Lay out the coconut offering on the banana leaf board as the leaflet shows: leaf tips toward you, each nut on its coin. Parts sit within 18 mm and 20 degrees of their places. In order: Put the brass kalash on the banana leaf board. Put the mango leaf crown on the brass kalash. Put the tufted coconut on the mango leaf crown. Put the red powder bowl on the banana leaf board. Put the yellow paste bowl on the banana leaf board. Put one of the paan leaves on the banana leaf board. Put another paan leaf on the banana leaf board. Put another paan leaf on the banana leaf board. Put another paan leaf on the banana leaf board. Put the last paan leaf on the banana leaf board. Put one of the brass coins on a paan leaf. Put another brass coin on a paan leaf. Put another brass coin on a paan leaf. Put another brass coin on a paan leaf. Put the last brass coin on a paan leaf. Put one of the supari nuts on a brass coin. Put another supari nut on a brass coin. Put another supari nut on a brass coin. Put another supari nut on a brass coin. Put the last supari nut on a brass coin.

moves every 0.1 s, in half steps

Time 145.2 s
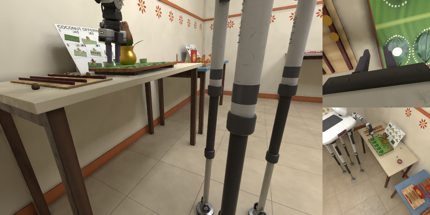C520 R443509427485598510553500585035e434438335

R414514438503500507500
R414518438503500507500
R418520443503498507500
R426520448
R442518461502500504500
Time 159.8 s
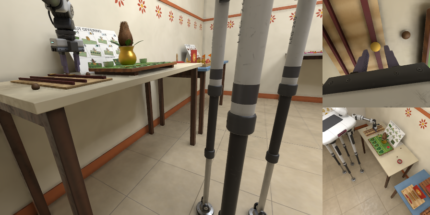C520 R401515421488599507552500585040e435445332

hold
R500500500
R493506503
R487512506
R486516507
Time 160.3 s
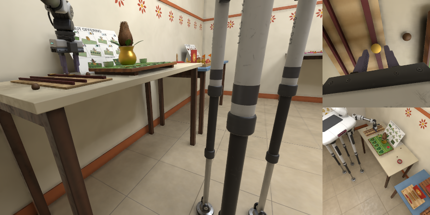C520 R399516422488599507552500585040e435446333

R492516504
hold
R499506502
hold
R502502501500500500482
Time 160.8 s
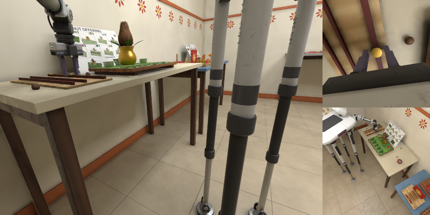C520 R398519423488599507552500585040e434447334

hold
hold
hold
hold
hold
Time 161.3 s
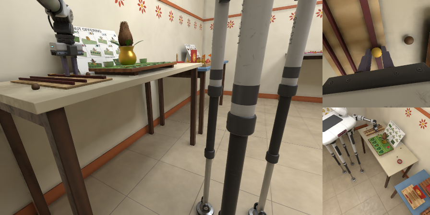C520 R398519423488599507552500585026e434447334

hold
R500500500500500500494
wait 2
R509480501
R524460507
R558454514
R587464522500502500500
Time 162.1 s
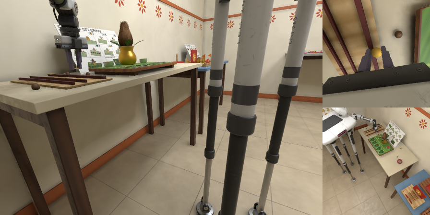C520 R406512425488599507552500585026e435444333

R606476528500504500500
R613484530500504500500
R616490532500504500500e490496522
R615494533
R612496541498504499500
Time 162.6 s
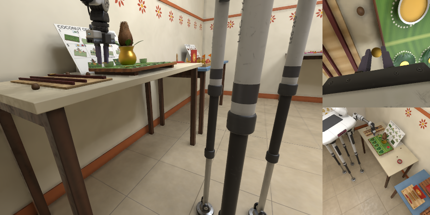C520 R435509433488599508555500584026e433441337

R609496546
R605496556501504498500
R602496563
R596496572500504500500
R590496577
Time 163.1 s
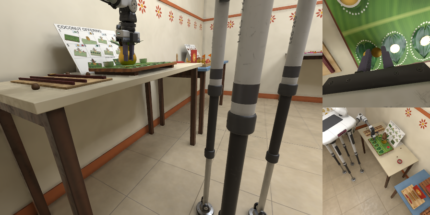C520 R461508449488599508558501582026e427439361

R582496586500504500500
R576496592
R570496597501504498500
R566498599
R566500599501504498500
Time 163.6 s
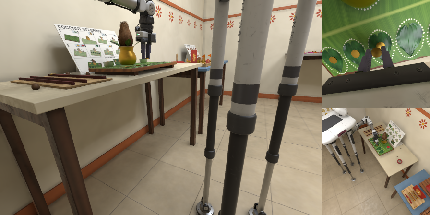C520 R480507473489599508559500580026e430440394

R563504597
R553512586500502500500e539520596
R542522571500502500500e533524573
R522530543
R507530522
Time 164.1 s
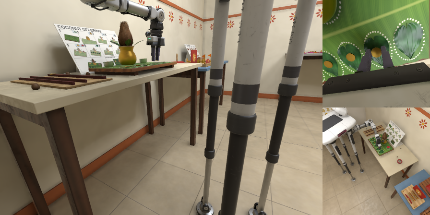C520 R490512490489599508561501579026e439444417

R499520504
R499508502502500501510
R498502499500500500509
hold
R498502499500500500500
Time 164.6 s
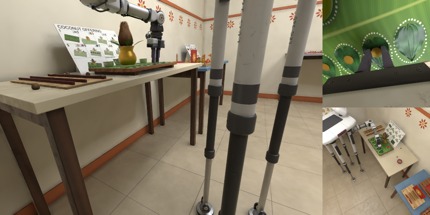C520 R490513491489599508561500579026e439445417

hold
R500500500
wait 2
R498482492
R497464476
R485458447
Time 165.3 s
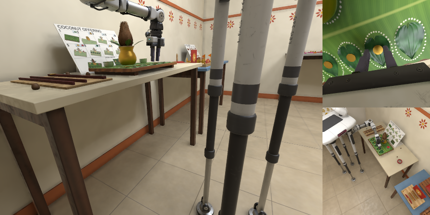C520 R490510489489599509561500579035e438443415

R473466417500498500505
R463476401
R461486397500498500500
R455494398500498500500
R445496403500496500500
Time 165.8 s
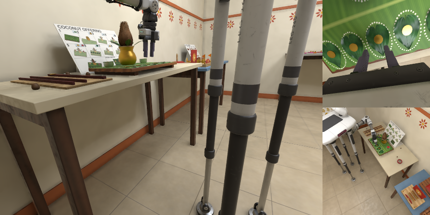C520 R481505465489599509560500580040e429439391

R427496415
R414496428498498499500
R404496443498498499500
R399496454
R394496465499498502500
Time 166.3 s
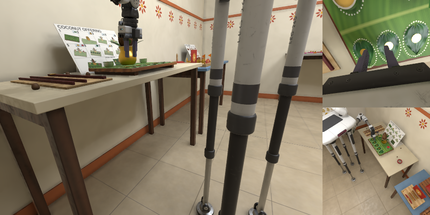C520 R459504448489599509558499581040e428438361

R391496473499496502500e511506430
R388496480e509510446
R387498485
R387496489500498500500
R387498492
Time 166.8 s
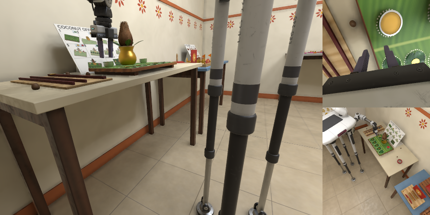C520 R431502443489599508556500583040e430440348

R388496495500498500500
R389498498500496500500
R387498499
R387500499500498500500
R387502499500498500500
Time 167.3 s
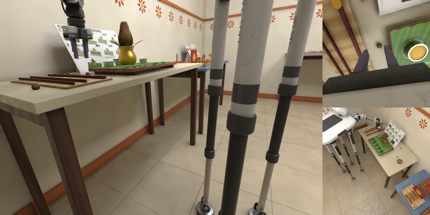C520 R402502442489599508555500584040e429441349

R389506500
R391512502499498502500
R393522501499498502500
R404540503
R418554503502498501500
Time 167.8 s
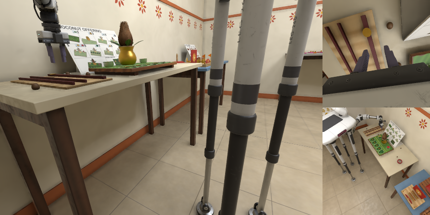C520 R374506441489599507553500585040e427445360

R446554505
R472548506499498502500
R489528505499498502500
hold
R499500502
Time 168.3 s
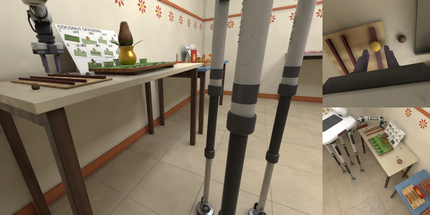C520 R366515442488599507552500585040e427450365

hold
hold
hold
R492504504
R484508509
R484512509
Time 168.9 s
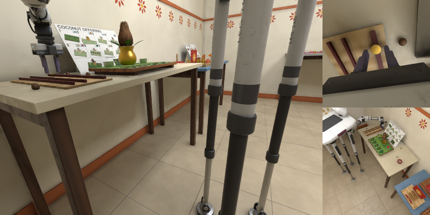C520 R364516443488599507552500585040e427451367

R491514506
R496510502
R500506500
hold
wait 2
R500500500500500500482
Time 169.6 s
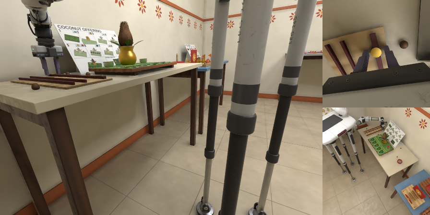C520 R363518444488599507552500585040e426452369

hold
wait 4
R500500500500500500494
hold
hold
R500478500
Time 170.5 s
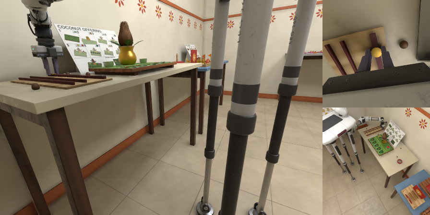C520 R363518444488599507552500585026e426452369

R506454499
R529432493
R557430487
R583450481e509472429
R601476478e512486424
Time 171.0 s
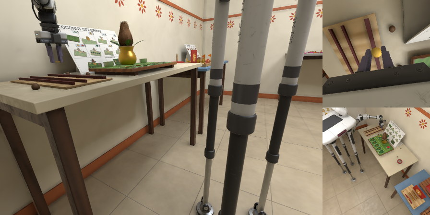C520 R376504441487599507552500585026e427444360

R609494477500500500500e514496425
R612500476e516490433
R613500475e517490439
R615502476e516496448
R614500477e514494457
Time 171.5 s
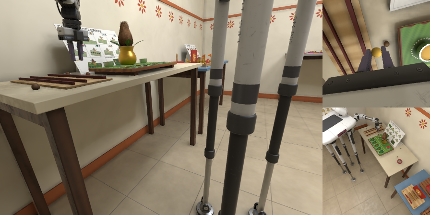C520 R405504435487599507552500585026e431442343

R615500478
R615502483
R615500490500500500500
R614502502
R615500512
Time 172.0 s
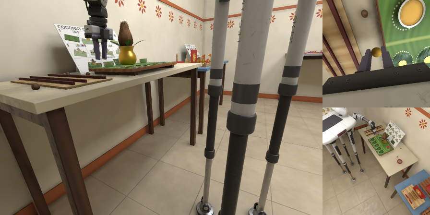C520 R434504432487599507552500585026e433440338

R614502523
R610502533
R604502546
R599502557e478504605
R591502568500502500500e480506619
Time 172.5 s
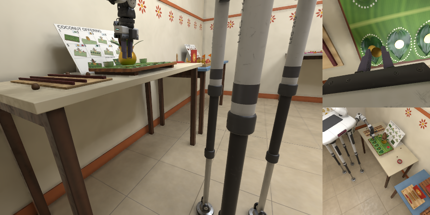C520 R461505443488599507552501585026e428439355

R586502577
R576502584
R570502590
R564502595
R560502598
